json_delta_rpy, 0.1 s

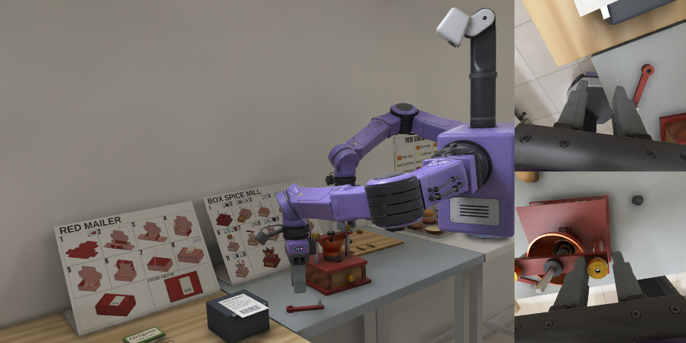R 436 16 170, 0 0 -100, -40 -92 0, 33. L 415 378 112, 0 0 -100, 60 -80 0, 34. Base. Camera -137 1360 568, 55 -82 -15, -84 -54 -7

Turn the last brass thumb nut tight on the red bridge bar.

{"right": {"position": {"x": -0.8, "y": 0.7, "z": -0.1}, "rotation": {"roll": 0.0, "pitch": 0.0, "yaw": 11.3}, "grip": 0.35}}
